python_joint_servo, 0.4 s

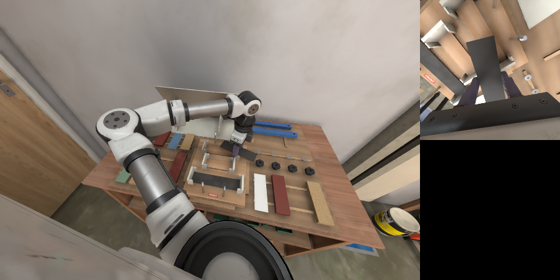R joints -65 102 87 118 77 87 50, 660 35 122, -1 -1 -100, 97 -23 -1, 49. Torso joints 618. Base. Camera 246 26 590, 66 22 -72, 32 -95 0
arm.servo_j([-1.138, 1.787, 1.515, 2.067, 1.344, 1.517, 0.876])
arm.gripper.move(0.049)
torso.move(0.618)
base.move(0.000, 0.000, 0.000)

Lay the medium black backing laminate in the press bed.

arm.servo_j([-1.224, 1.778, 1.571, 1.952, 1.373, 1.500, 0.763])
arm.gripper.move(0.046)
